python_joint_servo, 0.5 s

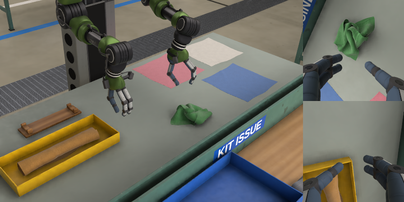R joints 8 -6 96 -3 -112 -6, 425 -270 926, 32 -1 -95, 95 -3 32, 41, tips 0 -29 145, 12 28 147, -12 29 147. L joints -21 -1 92 21 -99 48, 452 61 934, 36 3 -93, -82 -48 -33, 46, tips 0 32 146, 12 -31 147, -12 -31 147. Torso joints 830. Base. Camera 1316 -1024 1724, -58 60 -54, 71 70 2
right.servo_j([0.139, -0.100, 1.682, -0.045, -1.954, -0.113])
right.gripper.move(0.041)
right.move_thumb(0.000, -0.029, 0.145)
right.move_index(0.012, 0.028, 0.147)
right.move_middle(-0.012, 0.029, 0.147)
left.servo_j([-0.363, -0.021, 1.614, 0.367, -1.724, 0.843])
left.gripper.move(0.046)
left.move_thumb(0.000, 0.032, 0.146)
left.move_index(0.012, -0.031, 0.147)
left.move_middle(-0.012, -0.031, 0.147)
torso.move(0.830)
base.move(0.000, 0.000, 0.000)

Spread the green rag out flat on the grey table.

right.servo_j([-0.107, -0.001, 1.579, 0.057, -1.958, 0.146])
right.gripper.move(0.042)
right.move_thumb(0.000, -0.030, 0.145)
right.move_index(0.012, 0.029, 0.147)
right.move_middle(-0.012, 0.029, 0.146)
left.servo_j([-0.264, -0.008, 1.598, 0.498, -1.683, 1.002])
